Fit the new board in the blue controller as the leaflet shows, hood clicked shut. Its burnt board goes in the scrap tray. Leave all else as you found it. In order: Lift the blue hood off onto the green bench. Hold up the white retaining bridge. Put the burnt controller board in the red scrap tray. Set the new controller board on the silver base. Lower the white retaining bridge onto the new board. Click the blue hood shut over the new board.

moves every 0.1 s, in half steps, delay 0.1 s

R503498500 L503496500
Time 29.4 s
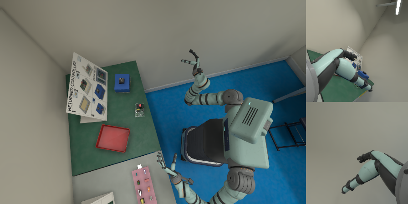C569 R562676399421499561561500579080t513490603i518589604m503590605e585751354 L529703251501498600595531499080t513510603i518411604m503411605e599752170

R504492502 L504490502e499490496
R506480500e506484495 L504478502e499466484
R507464499500500503500e515470489 L506464500500500503500e503442480
R508454500e524460491 L507454499e506430483
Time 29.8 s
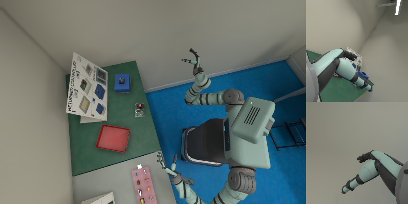C569 R563672399421498561561500579080t513490603i518589604m503590605e586747352 L529699251502498600595532499080t513510603i518411604m503411605e600745166

R508446500e523452492 L506446500e503424486
R504444502e517448492 L504442502e499426487
R501452501e520454495 L501450501e500438494
R500458500e524460497 L499458501e504448502
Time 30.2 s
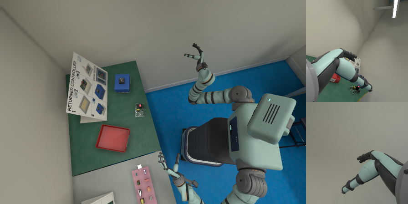C569 R564660399421498561561500579080t513490603i518589604m503590605e590735351 L530687251502498600595532499080t513510603i518411604m503411605e601729164

R500460500e526460498 L501460501e504452504
R501460501e526460498 L503458500e505454506
R503460500e524460497 L503458500e505458509
R503460500e521460496 L501460501e504460510
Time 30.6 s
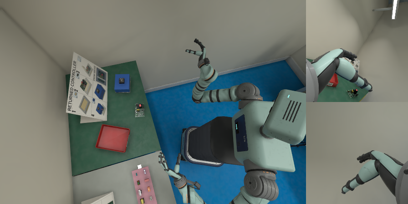C569 R563651399421498561561500579080t513490603i518589604m503590605e595726350 L530678251502498600595532499080t513510603i518411604m503411605e602719165

R501462501e521460496 L501464501e504462510
R500462503e520460498 L501462501e504462510
R499460501e517458495 L501460501e503460509
R500462500e517460495 L500462503e503460509
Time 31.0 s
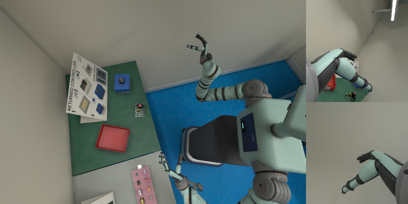C569 R563643399421498561561500579080t513490603i518589604m503590605e599717349 L530670251502498600595532499080t513510603i518411604m503411605e604710166

R501466501e520462495 L499466501e505464511
R500474503499500499500e524468494 L500474500499500499500e509474516
R499488501e516482493 Le507486513
R500498500e506498495 L501496501
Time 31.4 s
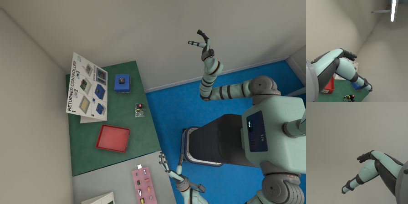C569 R562638399421498561561500579080t513490603i518589604m503590605e603710347 L530666251502498600595531499080t513510603i518411604m503411605e605704169

hold
hold
hold
hold
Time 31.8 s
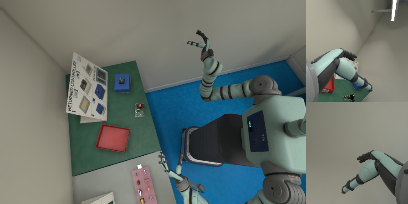C569 R562639399421499561561500579080t513490603i518589604m503590605e603710347 L529666251502499600595531499080t513510603i518411604m503411605e605704169

B503500498
B511498494
B521497488
B532495481
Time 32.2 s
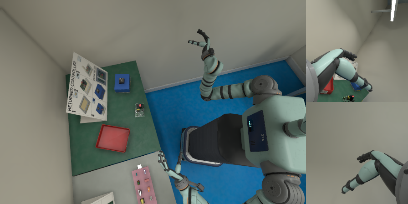C569 R562638402422498563563500578080t513490603i518589604m503590605e600710349 L526665254504498600595532497080t513510603i518411604m503411605e598704171

B541493476
B549492472
B555491468
B559490466
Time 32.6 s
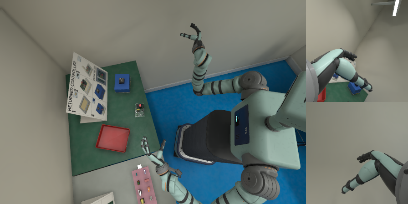C569 R551638417428499569569500572080t513490603i518589604m503590605e586710361 L503666273512498599594531489080t513510603i518411604m503411605e570704183

R504496502500500500500 B561490465
R506496503 B562490464
B560490465
B556491467
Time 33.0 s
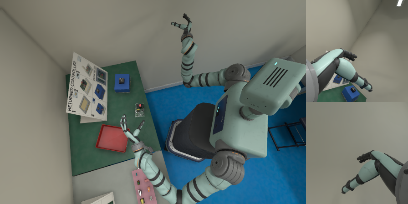C569 R541638436436499577577500564080t513490603i518589604m503590605e570710377 L477666298523499597593531479080t513510603i518411604m503411605e535704202

B550492471
B543493475
B534494480
B524496486
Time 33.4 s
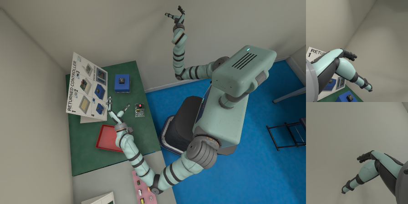C569 R535639452442499581581500558080t513490603i518589604m503590605e560710389 L461666319530499595591531472080t513510603i518411604m503411605e511704218

B514498492
hold
hold
hold
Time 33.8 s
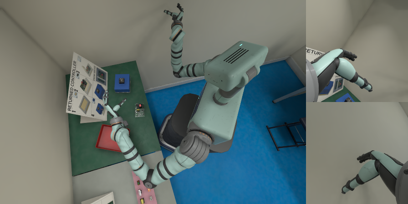C569 R535638454443499582582500557080t513490603i518589604m503590605e558710392 L459666322532499595590531470080t513510603i518411604m503411605e507704221

hold
hold
hold
hold
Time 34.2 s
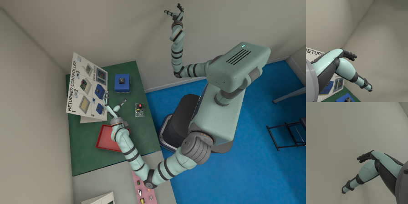C569 R535638454443499582582500557080t513490603i518589604m503590605e558710392 L459666322532499595590531470080t513510603i518411604m503411605e507704221

hold
R495500489500494503500e511504509 Lt500498501i500502501m500502500
R479506478501488507500e525510521 Lt500493501i500507501m500508500
R460514466504480510500e539514532 Lt500489501i500511501m500512500
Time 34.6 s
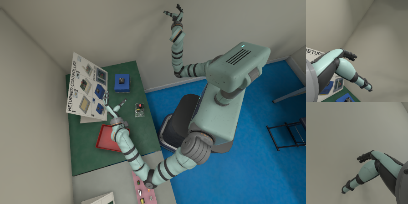C569 R533639451440497580580501560080t513490603i518589604m503590605e561711394 L459666322532499595590531470080t513508604i518414605m503413605e507704221

R443520457504472513500e539516524 Lt500493500i500511500m500511500
R434526455502466514500 L501492501497500497500t500495500i500504500m500505500
R425528455502464514500 L500486503493500493500t500499500m500501500
R421534456504464513500 L498482507486500485500t500490501i500505501m500503500
